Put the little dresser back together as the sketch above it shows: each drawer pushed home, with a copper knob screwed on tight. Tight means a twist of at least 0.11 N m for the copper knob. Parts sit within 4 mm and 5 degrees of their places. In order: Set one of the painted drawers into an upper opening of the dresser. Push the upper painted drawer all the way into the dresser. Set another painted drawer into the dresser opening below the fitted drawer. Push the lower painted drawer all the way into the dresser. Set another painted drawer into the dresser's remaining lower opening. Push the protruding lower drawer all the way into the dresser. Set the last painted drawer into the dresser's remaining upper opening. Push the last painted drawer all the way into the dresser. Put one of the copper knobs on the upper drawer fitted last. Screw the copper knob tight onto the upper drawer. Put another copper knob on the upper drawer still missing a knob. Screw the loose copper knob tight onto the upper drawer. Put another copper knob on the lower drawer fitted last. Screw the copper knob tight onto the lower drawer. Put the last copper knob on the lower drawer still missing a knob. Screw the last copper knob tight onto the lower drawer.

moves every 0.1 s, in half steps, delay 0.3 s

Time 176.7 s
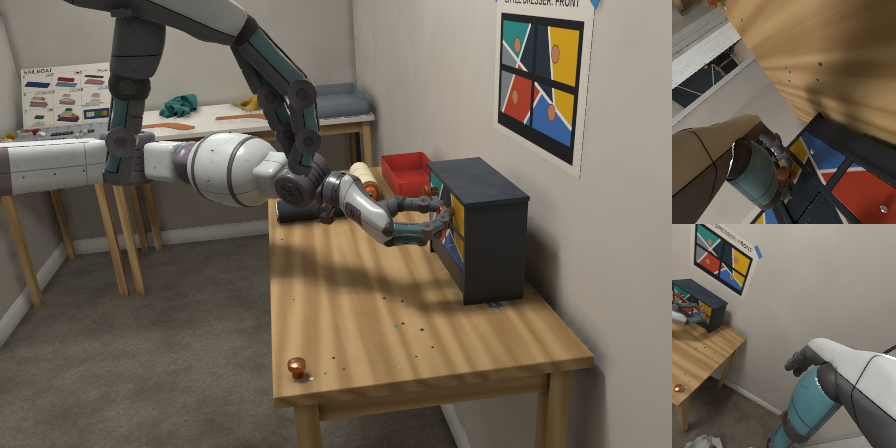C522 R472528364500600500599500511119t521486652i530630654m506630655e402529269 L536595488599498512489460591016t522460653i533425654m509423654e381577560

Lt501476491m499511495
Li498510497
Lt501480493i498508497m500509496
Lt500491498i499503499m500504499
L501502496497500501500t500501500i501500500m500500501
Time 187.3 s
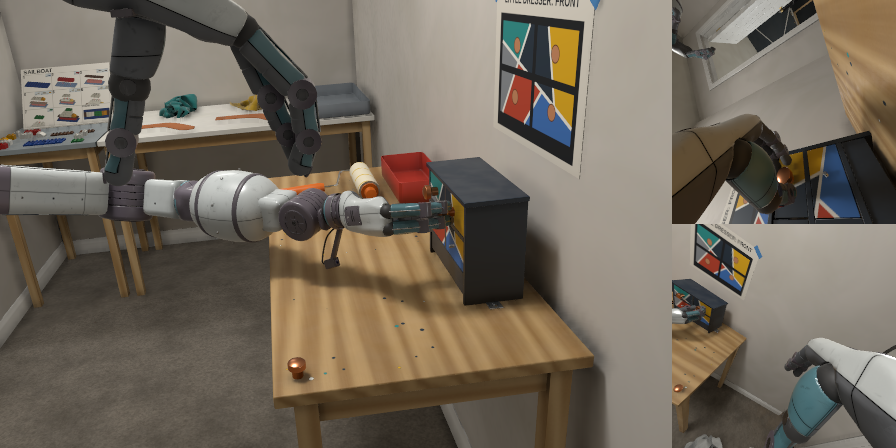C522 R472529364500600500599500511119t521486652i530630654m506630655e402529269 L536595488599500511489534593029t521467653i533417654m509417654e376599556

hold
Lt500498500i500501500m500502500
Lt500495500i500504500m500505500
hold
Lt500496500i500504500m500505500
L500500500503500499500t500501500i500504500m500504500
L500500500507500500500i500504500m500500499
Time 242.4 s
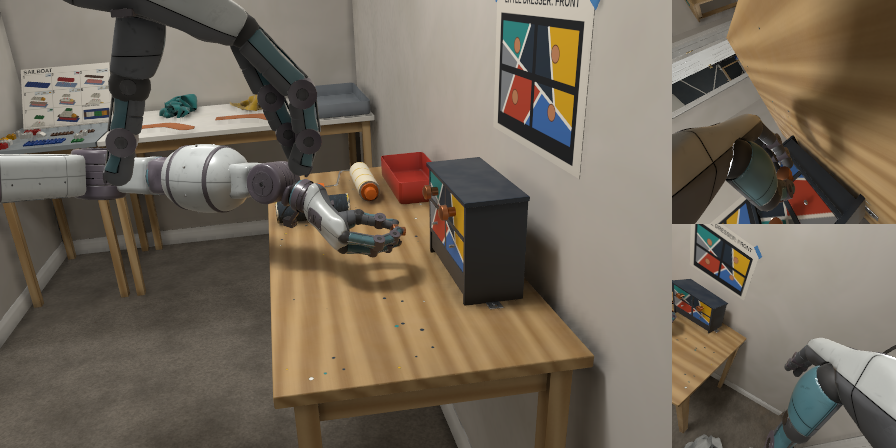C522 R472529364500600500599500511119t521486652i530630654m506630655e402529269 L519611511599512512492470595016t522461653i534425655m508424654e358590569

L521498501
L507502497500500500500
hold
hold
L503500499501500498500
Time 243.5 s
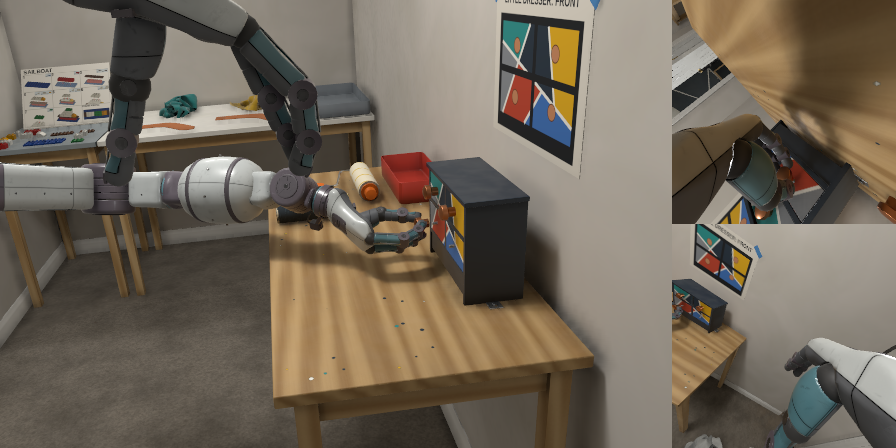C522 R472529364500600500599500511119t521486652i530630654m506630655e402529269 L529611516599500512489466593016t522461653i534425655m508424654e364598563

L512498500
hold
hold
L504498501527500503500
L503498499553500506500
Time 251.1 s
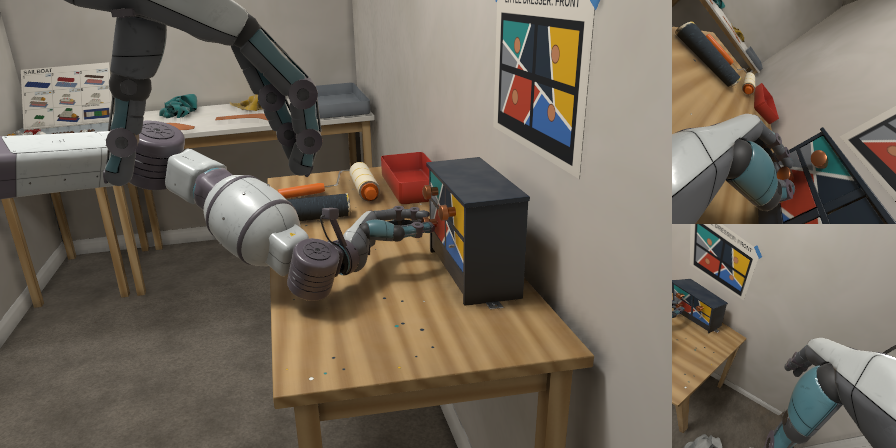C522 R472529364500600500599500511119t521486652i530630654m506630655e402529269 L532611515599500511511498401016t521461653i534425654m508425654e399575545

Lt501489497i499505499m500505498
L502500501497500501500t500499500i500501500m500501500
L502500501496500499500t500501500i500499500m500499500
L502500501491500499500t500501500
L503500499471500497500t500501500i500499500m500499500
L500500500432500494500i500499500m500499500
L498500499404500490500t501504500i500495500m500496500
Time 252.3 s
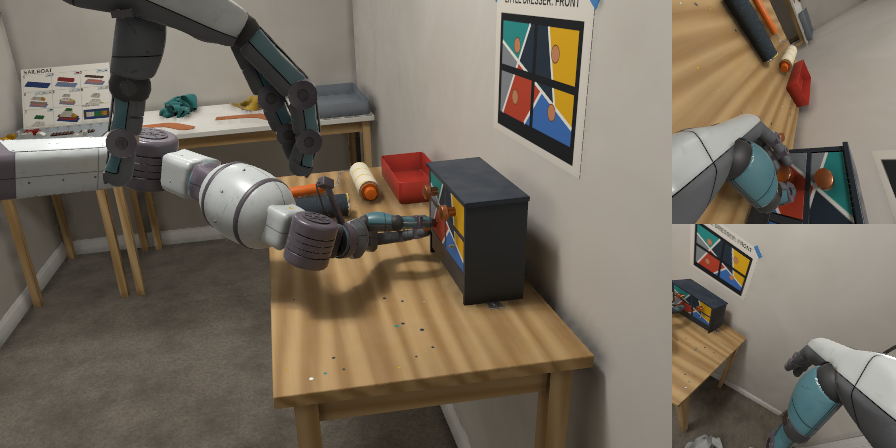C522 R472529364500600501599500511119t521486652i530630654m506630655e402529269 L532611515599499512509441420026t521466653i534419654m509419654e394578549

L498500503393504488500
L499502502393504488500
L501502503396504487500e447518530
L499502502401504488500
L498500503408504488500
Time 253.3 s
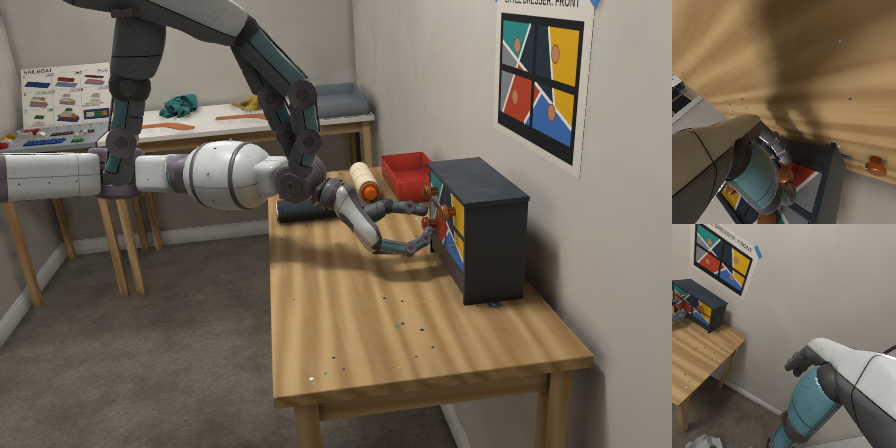C522 R472529364500600500599500511119t521486652i530630654m506630655e402529269 L532611516599500512491438578029t521467653i534417654m509418654e370589564

hold
hold
L500502500
hold
hold
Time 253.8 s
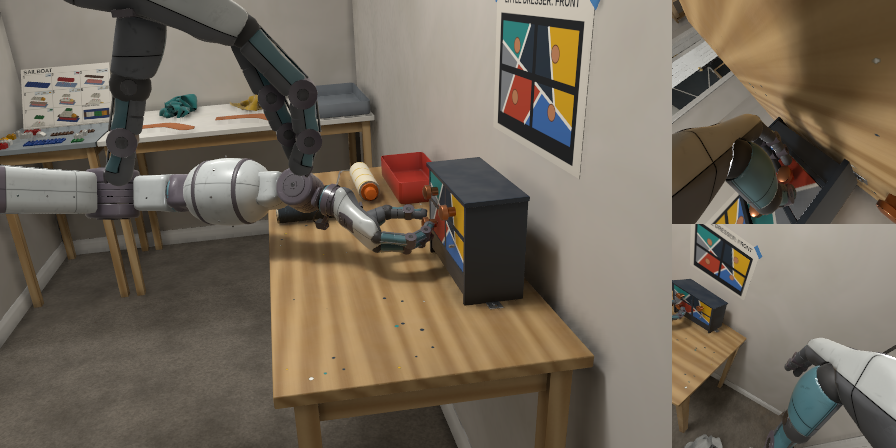C522 R472528364500600500599500511119t521486652i530630654m506630655e402529269 L532611516599500512489466593029t521467653i534417654m509418654e366600561

L500502500
hold
L500502500
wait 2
Lt500497500i500502500m500502500
Lt500495500i500505500m500504500
L500500500502500501500m500504500
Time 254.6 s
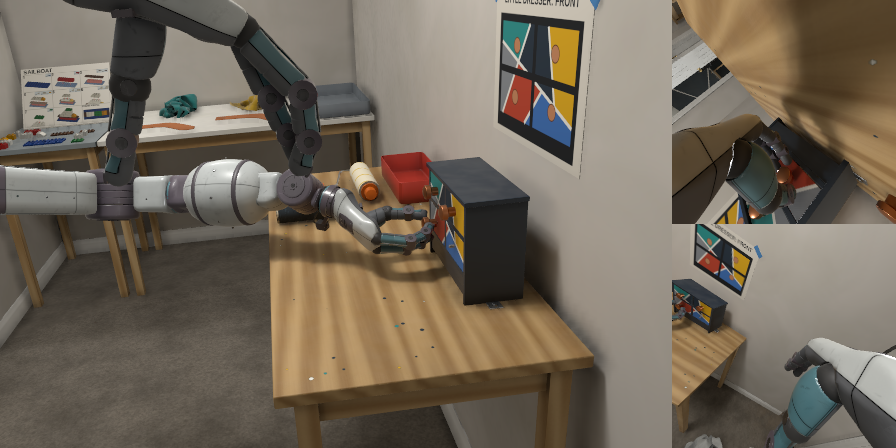C522 R472529364500600500599500511119t521486652i530630654m506630655e402529269 L532612516599499512489466593029t521467653i534417654m509418654e366601561

Lt500496500i500505500m500505500
Lt500496500i500504500m500505500
L500500500504500501500t501500500i500501500m501500500
L500500500522500503500t501489496i499505498m500504497
L503500499540500505500t502477492i498510496m500510495
L501498498555500507500t503472490i498512495m499513494
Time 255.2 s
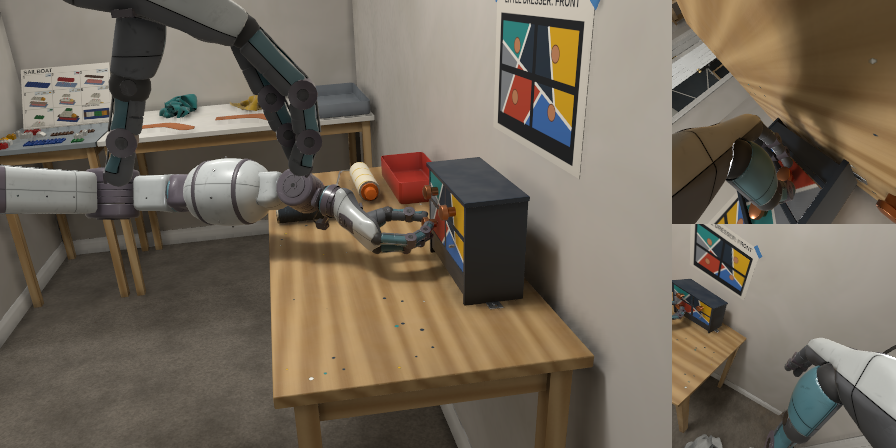C522 R472529364500600500599500511119t521486652i530630654m506630655e402529269 L532612516599500512489465593019t521463653i534423655m509422655e366600561

L501500498566500509500t502474491i498511496m499512495
L501500498573500509500t502471489i498513495m499513494
L501500498585500513500i498513496
L503500499596498515500
L502500497601498514500
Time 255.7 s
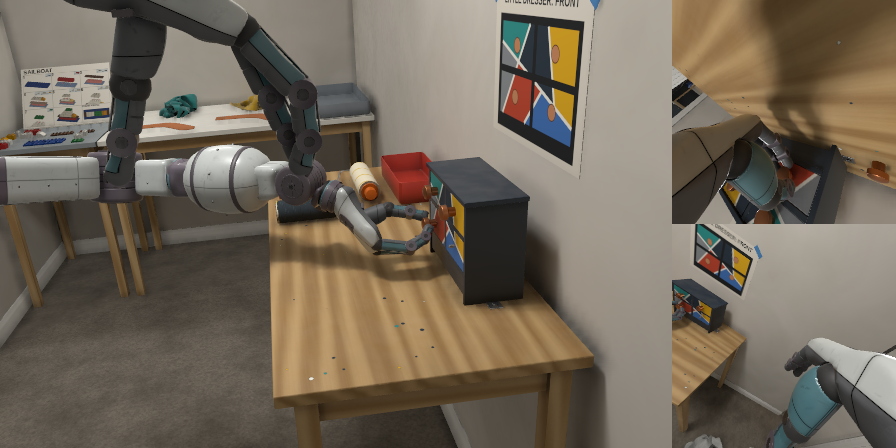C522 R472529364500600500599500511119t521486652i530630654m506630655e402529269 L532612516599499511491433574016t522460652i534425654m509423654e370590563

L502500497602498512500
L502502497604498513500t502473490i498512496
L504502498604498513500e558478462
L504502498602496512500t501475491i498511496m500512495
L503504499602496512500
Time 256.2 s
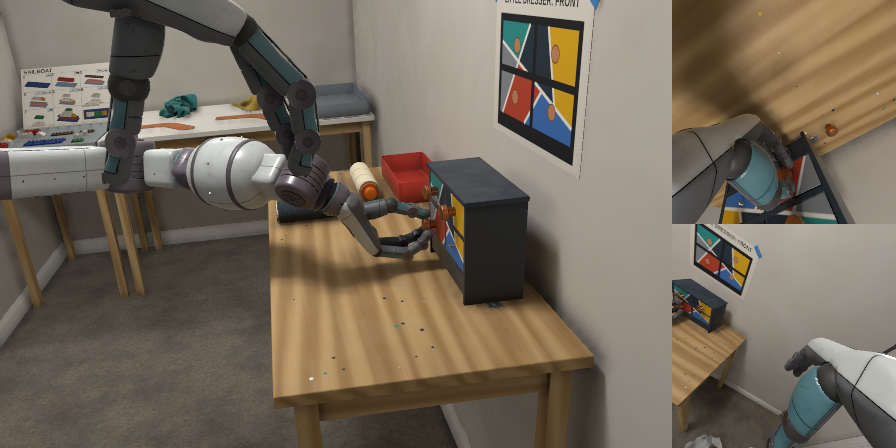C522 R472528364500600500599500511119t521486652i530630654m506630655e402529269 L532611516599499510499400499015t522460652i534425654m509423654e381583558

L503504499604498513500t501476492i498510497
L503504499604498513500i498509497m499511496e543486464
L503504499602498512500t501476492
L502504501593498511500t501477492
L502504501558498507500i498509497
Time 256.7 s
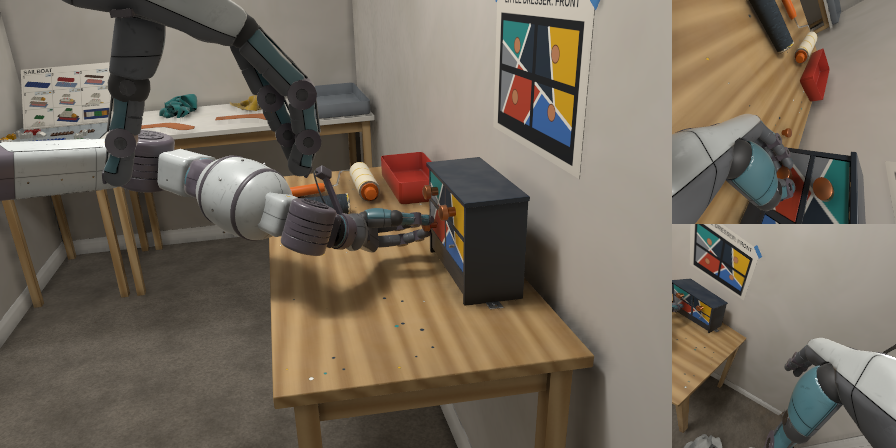C522 R472529364500600500599500511119t521486652i530630654m506630655e402529269 L532611515599500511508441420015t522460652i534426654m509423654e393579549

hold
Lt500479493m500510496
hold
Lt500485495i499506498m500507497
Lt500495499i500502500m500502500
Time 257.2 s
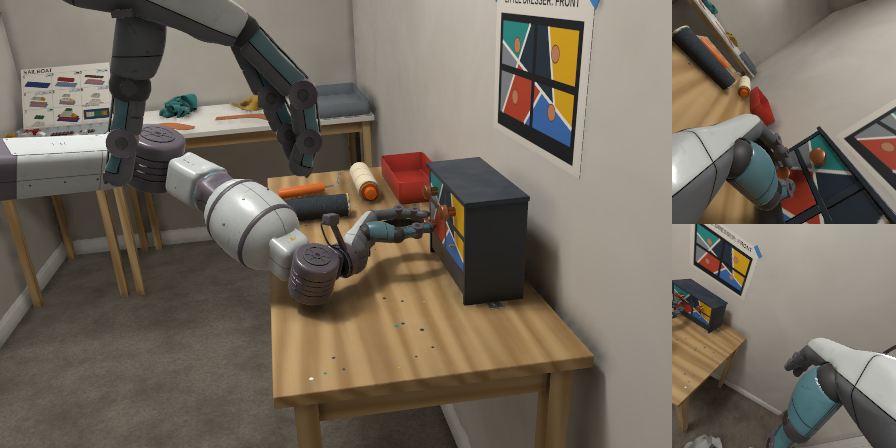C522 R472529364500600500599500511119t521486652i530630654m506630655e402529269 L532611515599500511511500401015t522460653i534425654m508423654e399577544

L501504503497500501500t500501500i500499500m499500500
L501502503493500500500m500499500
L502502501479500499500i500499500
L502502501444500494500t500500499i500499500m500498500
L499502502411500490500t500502500i500496500m500496500e476508522
L499500502395500489500t500503500i500496500
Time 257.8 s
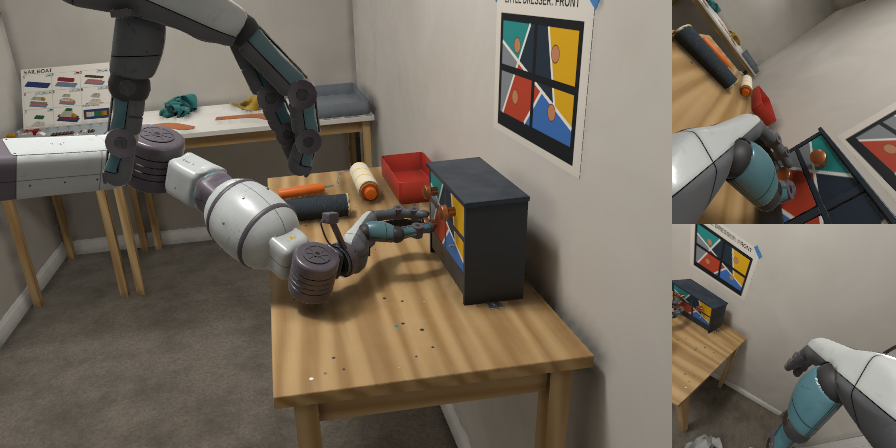C522 R472528364500600500599500511119t521486652i530630654m506630655e402529269 L532611515599500511511496401019t522463653i534424654m508422654e399577544

L499498502392500489500t501502500i500496500m500498500
L499498502392502489500i500499500
L499498502393502488500t500501500i500499500
L499500502393502488500e446512539
L499500502393502488500i500499500m501499500
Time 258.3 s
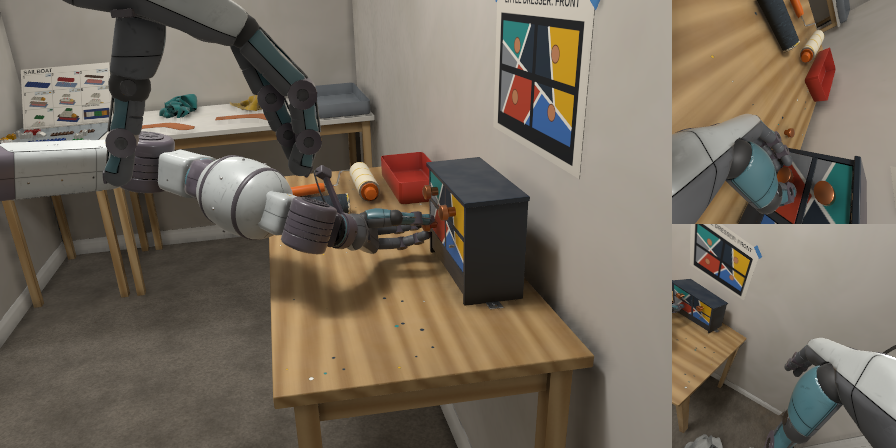C522 R472529364500600501599500511119t521486652i530630654m506630655e402529269 L532611516599500512508424436026t522466653i534419654m508418654e392580550

L499498502393502488500
L499502502393504488500i499499500
L499502502399504487500
L499502502406504486500
L499500502417502489500
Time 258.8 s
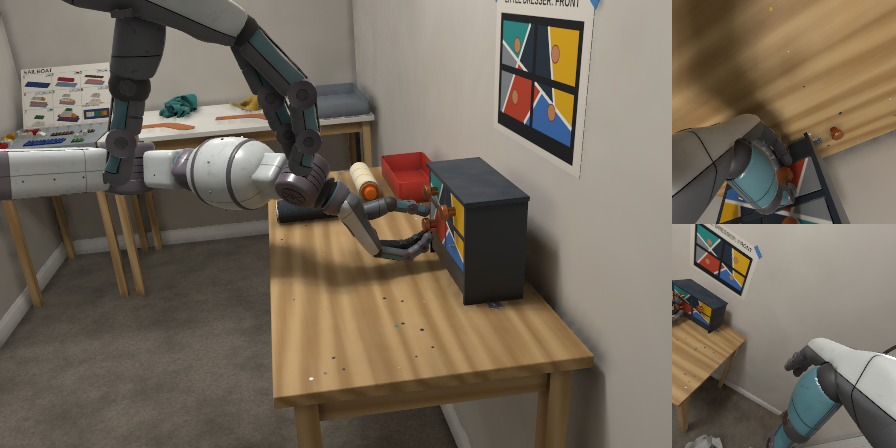C522 R472529364500600501599500511119t521486652i530630654m506630655e402529269 L532611516599500513497404526028t522466653i534418654m509417654e379585559

L501500503428502489500
L501502503436502492500
L499504502451502492500e484548492
L500502500473502494500
L500502500
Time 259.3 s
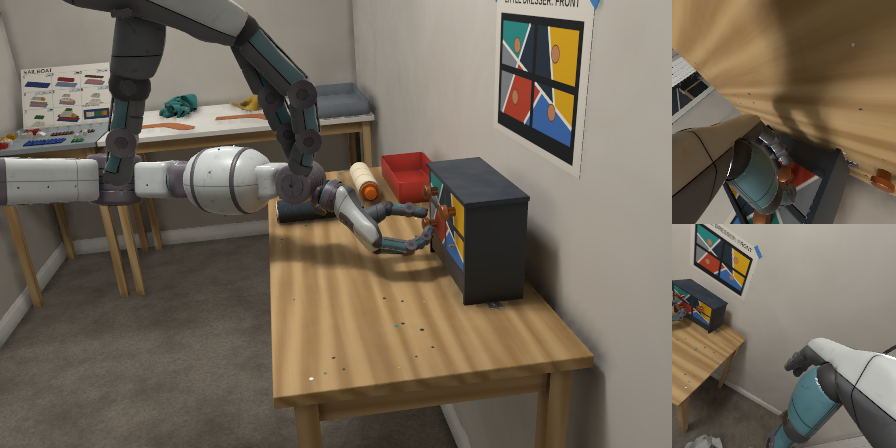C522 R472528364500600500599500511119t521486652i530630654m506630655e402529269 L532611516599500512490450586028t522466653i533418654m509417654e369592563

hold
hold
hold
hold
L501500498
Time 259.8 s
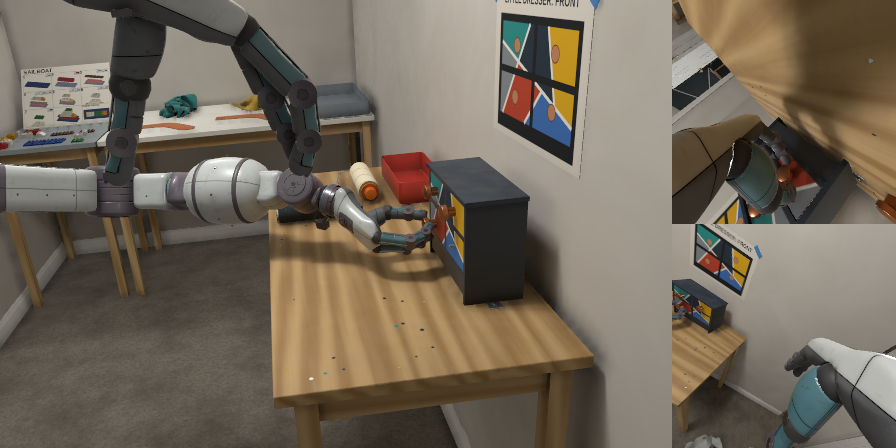C522 R472528364500600500599500511119t521486652i530630654m506630655e402529269 L532612517599500511489466593028t522466653i533418654m509417654e367599562

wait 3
Lt499498500i500502500m500502500
Lt499496500i500504500m500504500
hold
L500500500502500501500t500497500i500504500m500504500
L500500500503500499500t500497500i500504500m500504500
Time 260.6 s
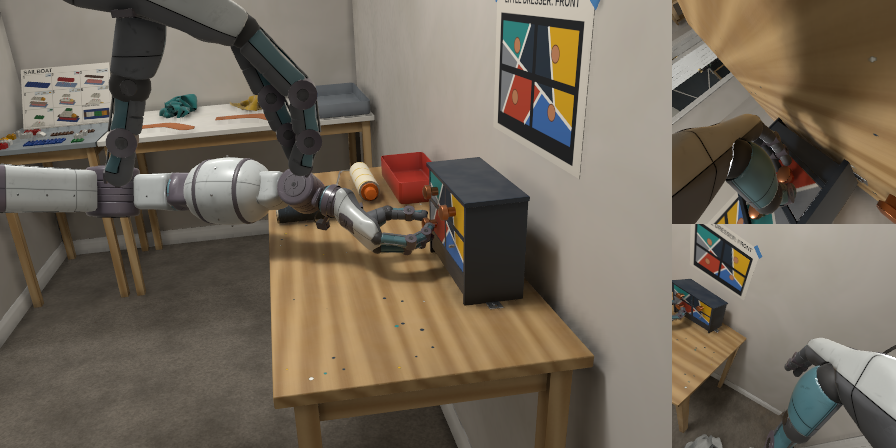C522 R472529364500600500599500511119t521486652i530630654m506630655e402529269 L532612516599500511489466593027t521466653i533419654m509418654e367599562

L500498500507500500500t500501500i500499500m500499500
L500500500521500501500t501490497i499505498m499504498
L500498500537500505500t502478493i499509497m499509496
L501500498555500507500t503474491i498513496m499512495
L501500498564500508500t503474491i498513496
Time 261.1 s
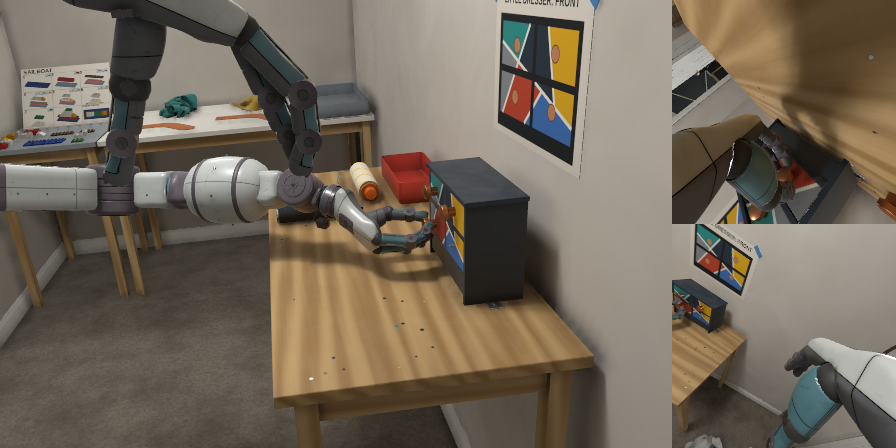C522 R472529364500600500599500511119t521486652i530630654m506630655e402529269 L532611516599499511489462592021t521463653i533421655m509421654e367598562

L501500498570498510500t503474490m500512495
L501500498581498512500t503473490i498514495
L501500498594498514500t502472489i498515495m499513495
L501500498601498513500m499513495
L503502499604498513500
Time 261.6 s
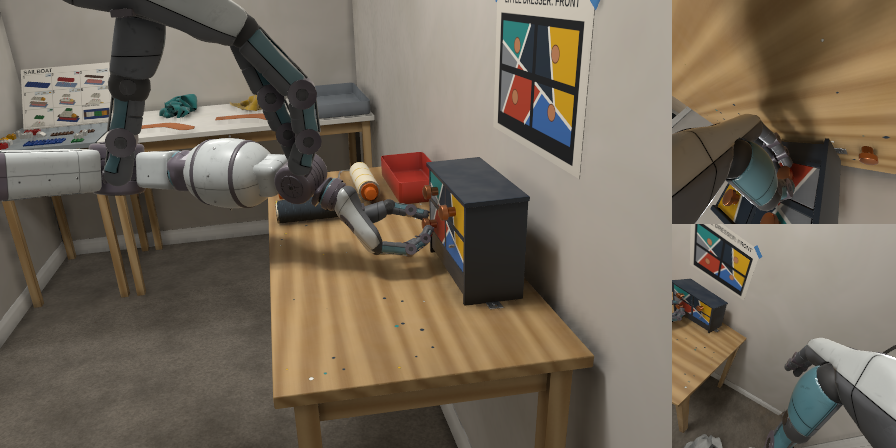C522 R472528364500600500599500511119t521486652i530630654m506630655e402529269 L532611516599499511493420559016t522459652i533423654m509424653e372586563

L503502499604498513500e559474464
L501502498602498512500
L503502499602496512500
L503502499602496512500
L503502499604496513500t502473490i498514495m500512495e552484457
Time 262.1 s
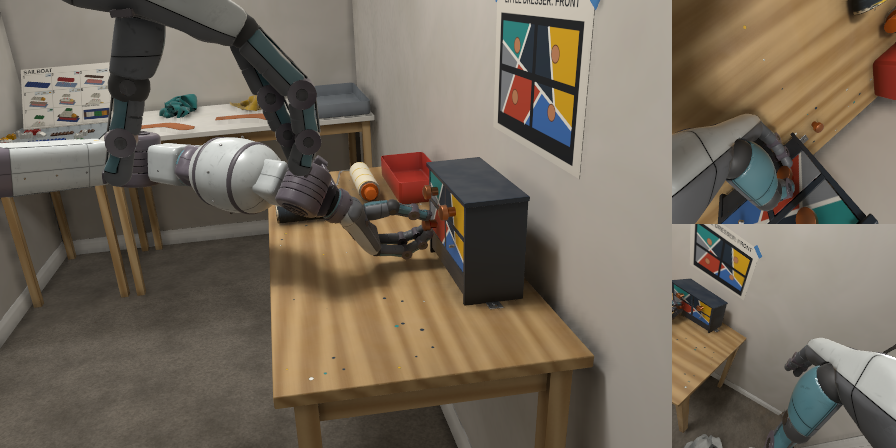C522 R472529364500600500599500511119t521486652i530630654m506630655e402529269 L533611516599499510502404473015t522459652i533423654m508424654e384580557

L503502499604498513500
L502502501602498512500
L502502501596498510500t502474491i498513496
L502502501562498507500
hold
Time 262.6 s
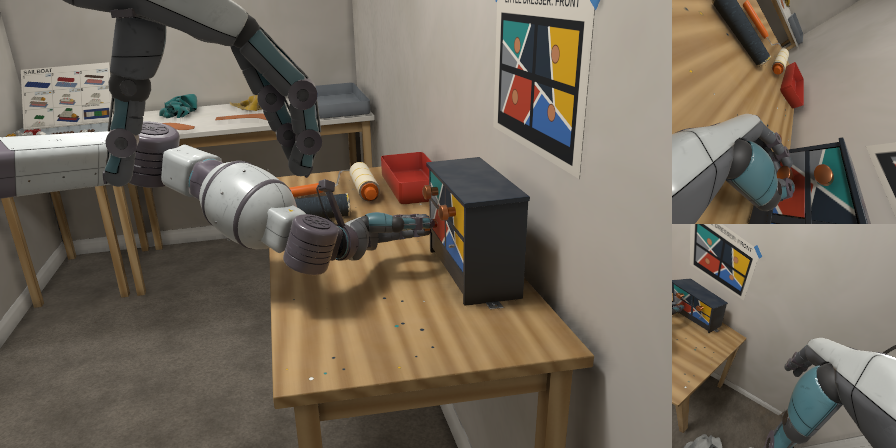C522 R472529364500600500599500511119t521486652i530630654m506630655e402529269 L533611515599500511510464407015t522460652i533423654m509424654e396575548

Lt501475491m499511495
Lt501476491i498512496
Lt501482494i499509497m499508497
Lt500494498i500503499m500503499
L502502501497500501500t501500500i500499500m501500500
L502502501493500500500t500501500m501499500
L500502500482500498500i500499500
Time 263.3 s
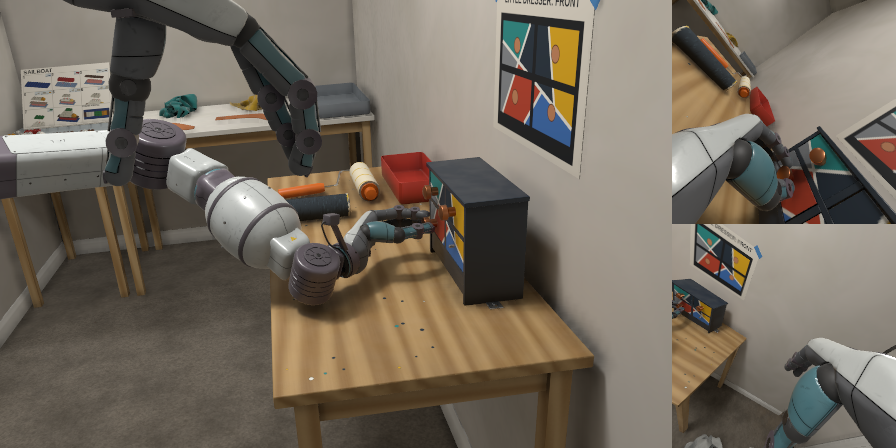C522 R472529364500600500599500511119t521486652i530630654m506630655e402529269 L533611515599500511511500401016t521460652i533423654m508424654e400574544

L500500500448500495500t500501500i500499500m500499500e487502513
L499500502413500491500t501502500i500497500m500497500
L499500502395500489500t501503500i499496500m500496500
L499502502392500489500i500497500
L500500500393500488500i500499500m500499500e452510540
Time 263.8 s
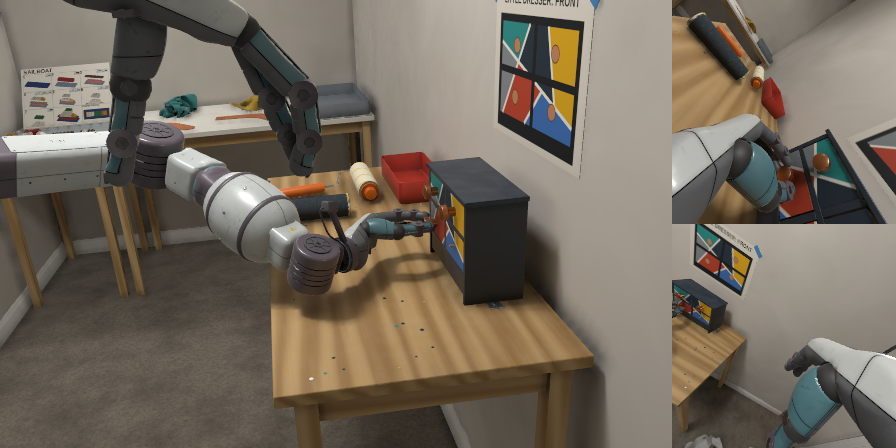C522 R472529364500600500599500511119t521486652i530630654m506630655e402529269 L533611515599500511511474404021t521463653i534421654m509422654e399575545

L499498502393502488500t500501500
L497498501393502488500m500499500
L498500503392502489500i500499500
L499502502392504487500
L501502503394504486500e442520534
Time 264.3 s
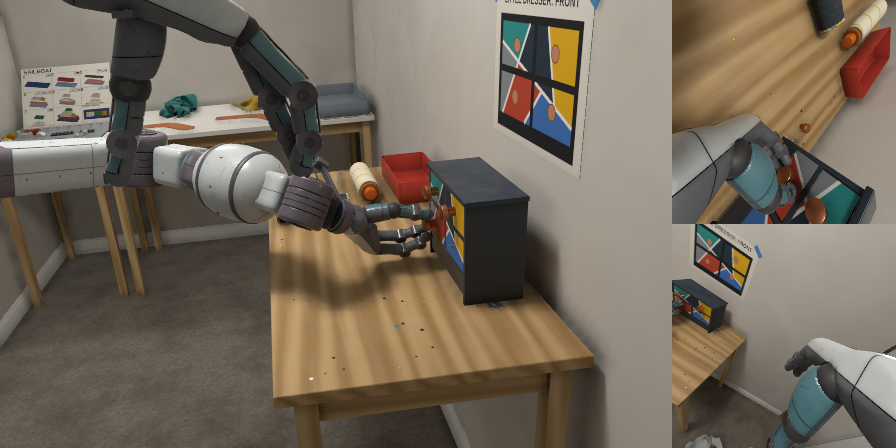C522 R472529364500600501599500511119t521486652i530630654m506630655e402529269 L533611516599499513503406467027t522466653i533418654m509419654e388579554

L499502502401504488500
L499500502407504489500t500501501
L499502502417504489500
L499502502428502489500e470548502
L499502502434502491500
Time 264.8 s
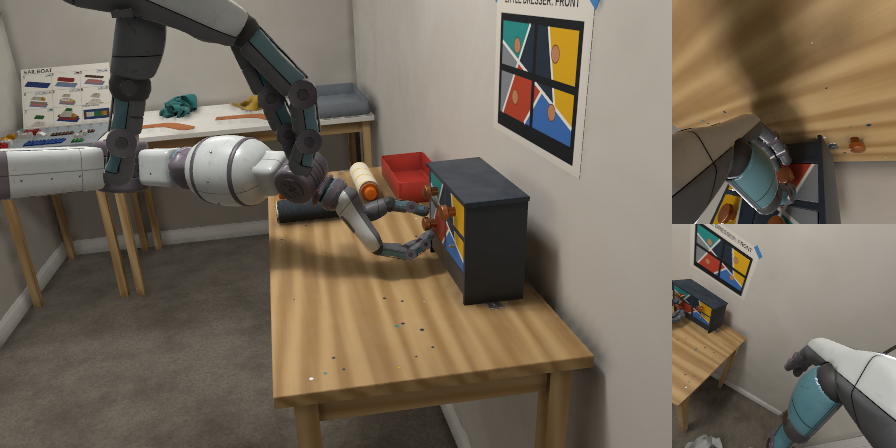C522 R472529364500600500599500511119t521486652i530630654m506630655e402529269 L532611516599500513493418556028t522466653i533417654m509417654e374584562

L500504500445502493500
L501502503468500494500
hold
hold
hold
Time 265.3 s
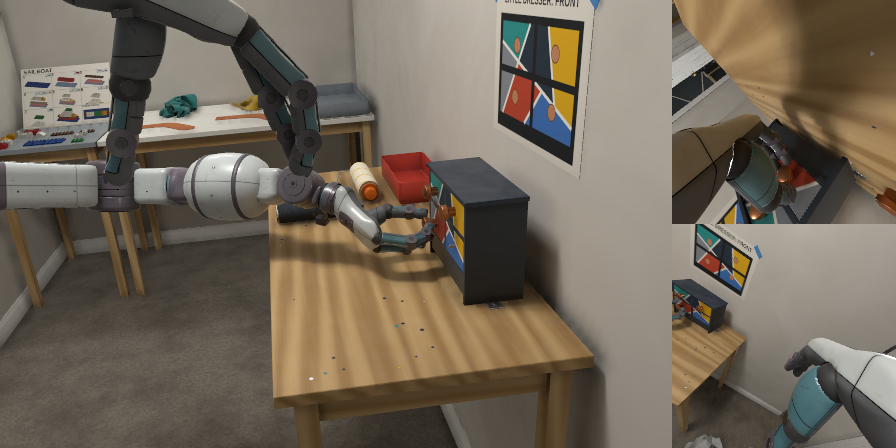C522 R472529364500600500599500511119t521486652i530630654m506630655e402529269 L532611516599501512489464593029t521467654i533417654m509417654e367596563

hold
Lt500497500i500501501m500501501
Lt500494500i500504501m500504501
Li500505500
Lt500494500i500507500m500506500
L500500500502500501500t500497499i500503499m500502499
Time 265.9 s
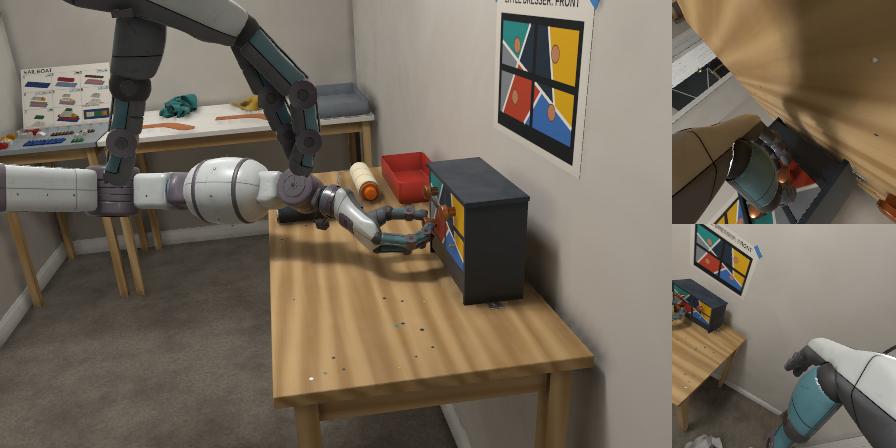C522 R472529364500600500599500511119t521486652i530630654m506630655e402529269 L532611516599500512489466593027t522465654i533417655m509418655e367599562

L500500500506500502500t501486496i499507498m499506497
L503500499522500503500t502476492i498510496m499510495
L501500498540500505500i498511496
L501498498553500506500t502476491i499512496m500511496
L501500498563500510500t502476491
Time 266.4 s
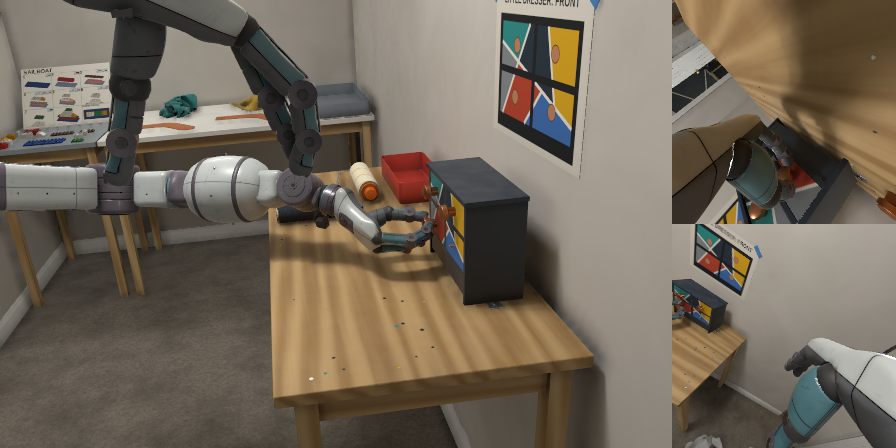C522 R472529364500600500599500511119t521486652i530630654m506630655e402529269 L532612516599500512489462592017t522461653i533423655m509422654e367598562

L501500498570500510500
L501500498583500511500t502476492
L501500498595500512500
L501500498601498513500
L504502498601496513500t502478493i498511497m499510496
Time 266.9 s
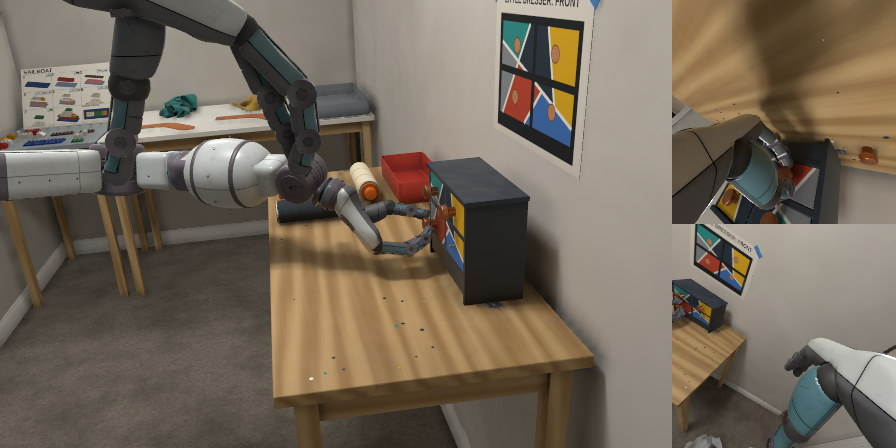C522 R472528364500600500599500511119t521486652i530630654m506630655e402529269 L533611516599499511493420559016t522460653i534424654m509423654e372586563

L503502499604496513500t502479493i498510497
L503502499604498513500m499509496
L503502499604498513500t502480494i498509497e558480459
L503502499602496512500t502481494m500508497
L503502499602496512500
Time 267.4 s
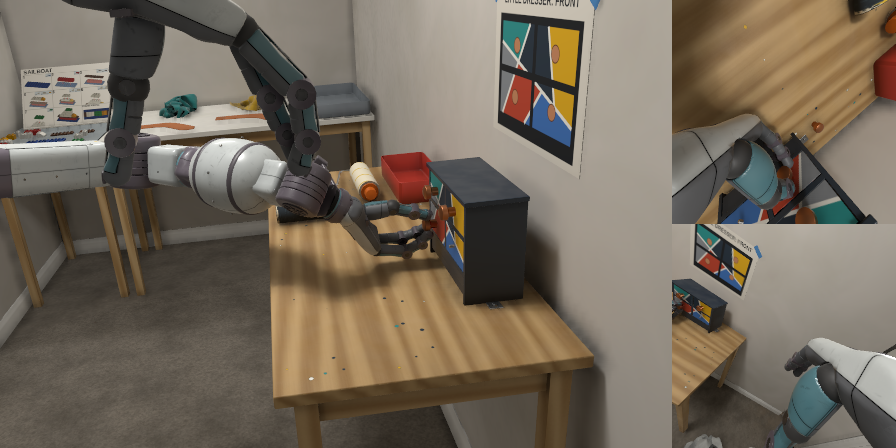C522 R472528364500600500599500511119t521486652i530630654m506630655e402529269 L533611516599499510502404473016t522460653i534424654m509423654e384581557

L503502499602498512500
L502502501604498513500e540486464
L502502501598498511500
L502502501563498506500
hold
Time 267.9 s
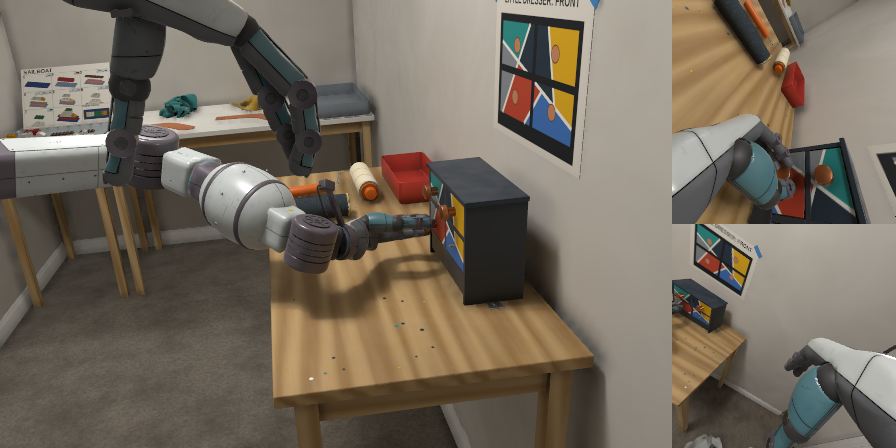C522 R472529364500600500599500511119t521486652i530630654m506630655e402529269 L533611515599500511510463408016t522460653i534424654m509423654e396577548

hold
hold
Lt501486496i499507498m500506498
L501500503497500501500t500495499i499502499m500502499
L501500503493500500500t500501500i500499500m500499500
L501500503482500498500
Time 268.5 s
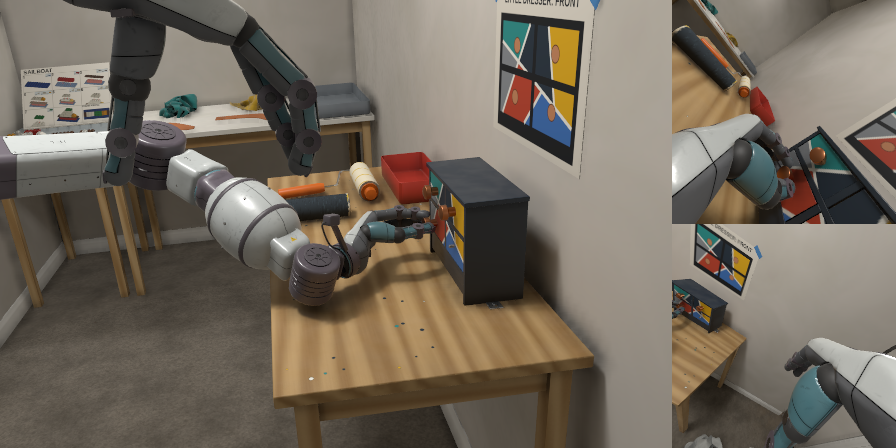C522 R472528364500600500599500511119t521486652i530630654m506630655e402529269 L533611515599500511511500401016t522460653i534424654m509423654e400575544

L499502502448500495500i500499500m500499500
L499500502414500489500t501500500i500499500m500499500e475508524
L500498500396500487500t501502500i500497500m500497500
L499498502392500489500t501504500i500495500m500496500
L497500501392502489500t500505499
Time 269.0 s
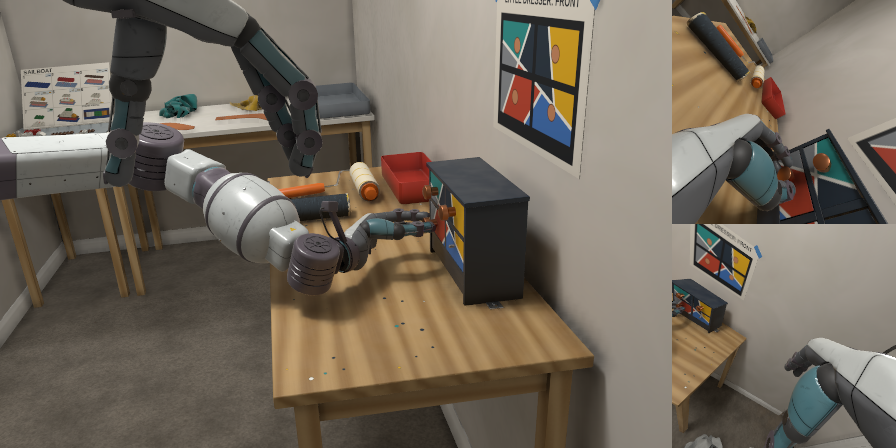C522 R472529364500600500599500511119t521486652i530630654m506630655e402529269 L533612515599500511511474404021t521463653i534422654m509422654e398576545

L499500502391502488500t500503500
L499500502392502487500t500501500e445512540
L499498502393502488500
L499498502393502488500t500499500
L499502502393504488500
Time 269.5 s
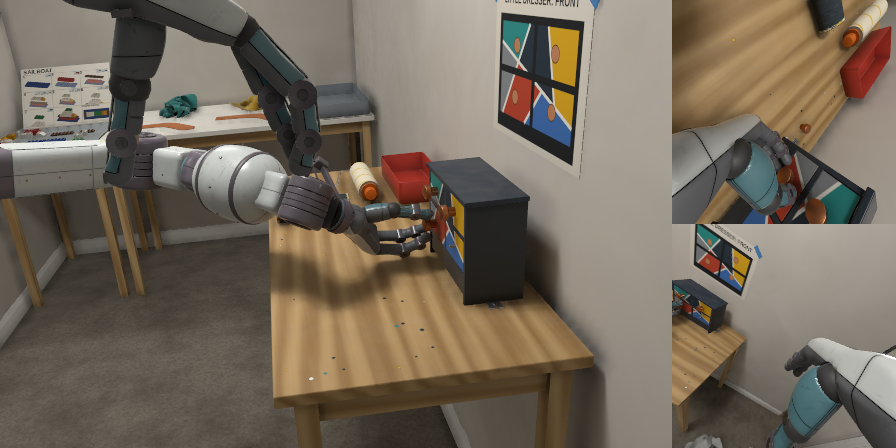C522 R472529364500600501599500511119t521486652i530630654m506630655e402529269 L533611516599499512503406467030t522468653i534417654m509418654e388580554

L499502502396504487500
L499502502403504487500
L499500502414502489500
L499500502426502490500e470548502
L500500500433502490500
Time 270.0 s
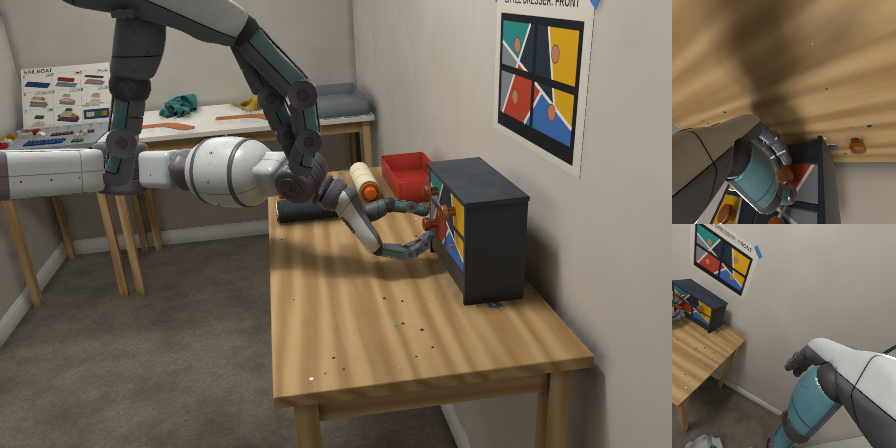C522 R472529364500600501599500511119t521486652i530630654m506630655e402529269 L532611516599500513493418557029t522467653i534417654m509418654e374586562

L500504500448502492500
L501502503473500494500
hold
hold
hold
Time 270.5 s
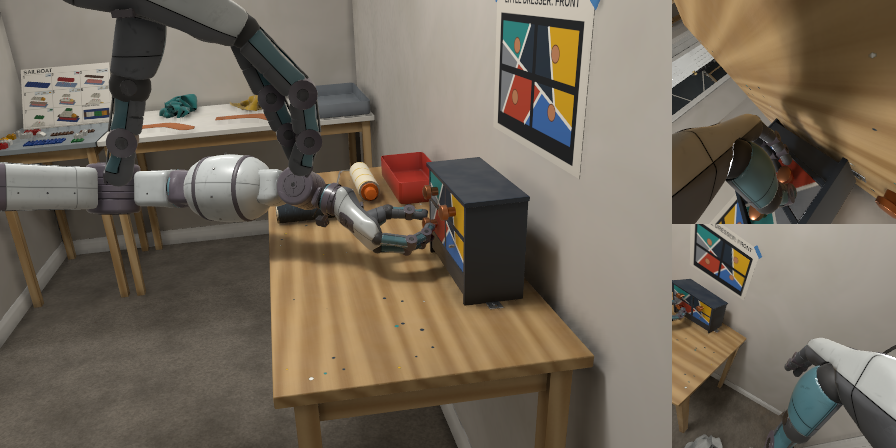C522 R472529364500600500599500511119t521486652i530630654m506630655e402529269 L532611516599501512489464593029t522467653i534417654m509418654e367597562

hold
Lt500499500i500501500m500501500
Lt500495500i500504500m500504500
Lm500505500
Lt500496500i500505500m500505500
L500500500502500501500t500496500i500505500m499500500
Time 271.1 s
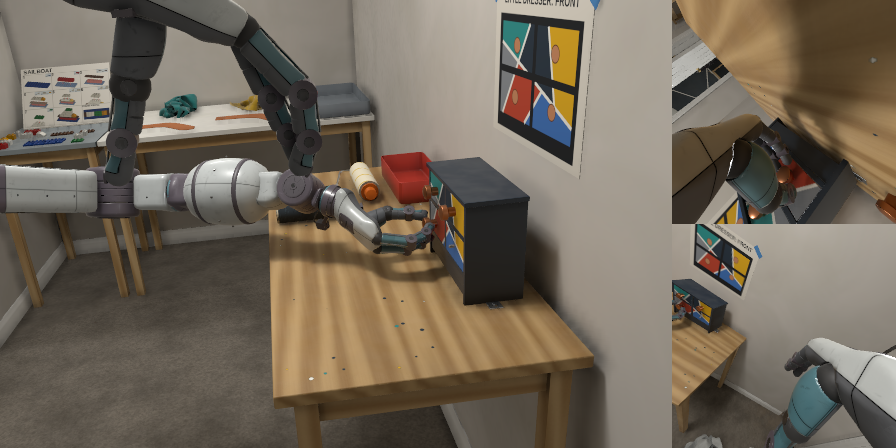C522 R472529364500600500599500511119t521486652i530630654m506630655e402529269 L532612516599500512489465593028t522466653i534418654m509418654e367599562

L500500500506500502500t500497499i499501500m500502499
L500498500521500501500t501489497i499504499m500505498
L501500498538502504500t501482494i498507497m500510496
L501500498555502507500t501479493i498509497m499510496
L501500498566500509500t501478493i498510497m499510496
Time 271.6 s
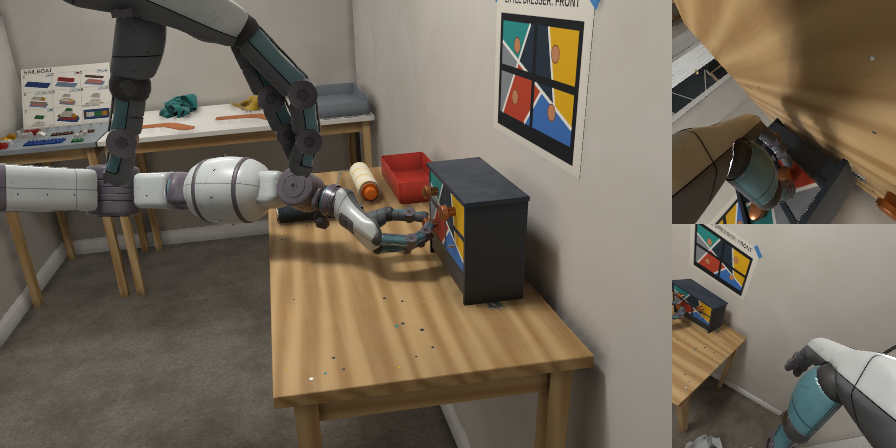C522 R472529364500600500599500511119t521486652i530630654m506630655e402529269 L532612516599500512489462592019t522462653i534422655m509421654e367598562

L501500498573498509500t501476491i499511496m499511495
L501500498585498513500t501473490i499513496m500513495
L504500498597498513500t501472489i498513495m500514494
L502500497601498513500
L502502497603498515500
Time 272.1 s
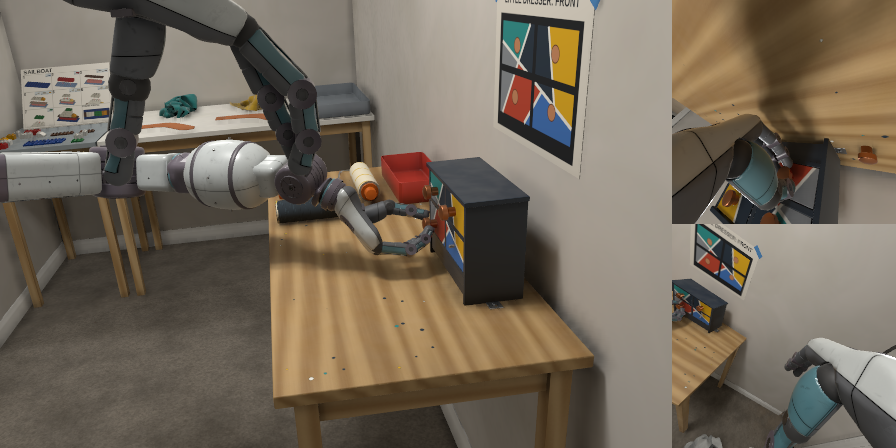C522 R472528364500600500599500511119t521486652i530630654m506630655e402529269 L532611516599499511493419558016t523460652i534424654m508423654e371588563

L502502497603498515500e559474465
L503502499604498513500
L503504499602496512500t501474490i498511496m499513494
L503504499602496512500
L503504499604498513500e551484459
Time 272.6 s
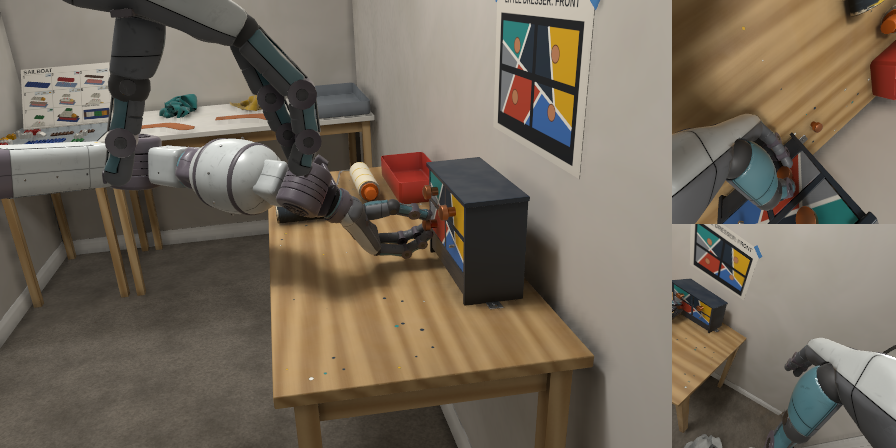C522 R472528364500600500599500511119t521486652i530630654m506630655e402529269 L533611516599500510503404472015t523459652i533424654m509423654e384581557

L503504499604498513500
L502504501602498512500
L502504501593498511500
L502504501559498505500
hold
